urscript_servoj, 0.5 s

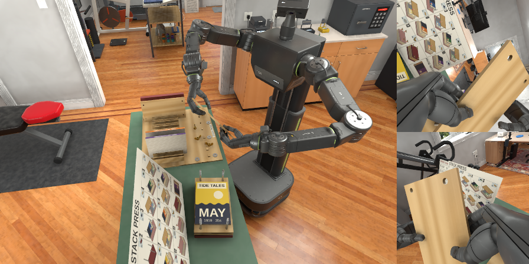R joints 110 18 -105 77 118 -40 68, 589 90 341, -29 71 -64, 94 11 -31, 19, tips 12 23 104, 18 55 105, 4 55 105, -10 55 102, -24 56 92. L joints 64 66 -71 96 -21 28 -144, 579 191 306, 2 -99 17, -89 6 46, 0, tips 14 -33 104, 18 -46 105, 3 -45 104, -10 -44 101, -22 -42 92. Torso joints 791. Base. Camera 1044 705 922, -41 -61 -68, -82 57 -2
servoj([1.9184, 0.3193, -1.8387, 1.3411, 2.0598, -0.7065, 1.1875]) # right
rq_move(196) # right
set_thumb([0.012, 0.023, 0.104]) # right
set_index([0.018, 0.055, 0.105]) # right
set_middle([0.004, 0.055, 0.105]) # right
set_ring([-0.010, 0.055, 0.102]) # right
set_little([-0.024, 0.056, 0.092]) # right
servoj([1.1222, 1.1505, -1.2344, 1.6732, -0.3737, 0.4834, -2.5136]) # left
rq_move(255) # left
set_thumb([0.014, -0.033, 0.104]) # left
set_index([0.018, -0.046, 0.105]) # left
set_middle([0.003, -0.045, 0.104]) # left
set_ring([-0.010, -0.044, 0.101]) # left
set_little([-0.022, -0.042, 0.092]) # left
set_torso([0.791])
set_base([0.000, 0.000, 0.0000])

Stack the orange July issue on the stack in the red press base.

servoj([1.8915, 0.3656, -1.7939, 1.2430, 2.0281, -0.8351, 0.7702]) # right
rq_move(195) # right
set_thumb([0.013, 0.023, 0.104]) # right
servoj([1.1222, 1.1809, -1.3045, 1.6182, -0.3548, 0.4339, -2.3428]) # left
set_thumb([0.015, -0.062, 0.089]) # left
set_index([0.016, -0.029, 0.097]) # left
set_middle([0.003, -0.040, 0.101]) # left
set_ring([-0.010, -0.042, 0.101]) # left
set_little([-0.023, -0.042, 0.091]) # left
set_base([0.000, 0.000, -0.0002])
